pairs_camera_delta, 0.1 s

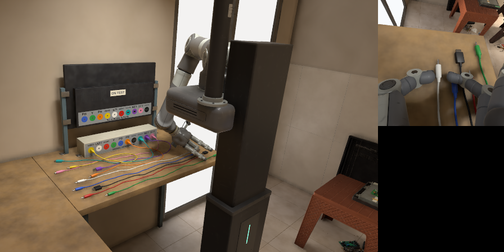R 27 135 1633, 56 59 58, 63 16 -76, 21, tips 0 -24 158, 30 123 159, 0 21 160, -30 123 159. Base. Camera 675, 8 -94 -33

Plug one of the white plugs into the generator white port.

position x=-1 y=+1 z=+1 rotation rx=+0.2 ry=-0.1 rz=+0.1 grip=-2 thumb thumb_x=+0 thumb_y=+2 thumb_z=+0 index index_x=+0 index_y=+2 index_z=-2 middle middle_x=+0 middle_y=-2 middle_z=+0 ring ring_x=+0 ring_y=+2 ring_z=-2
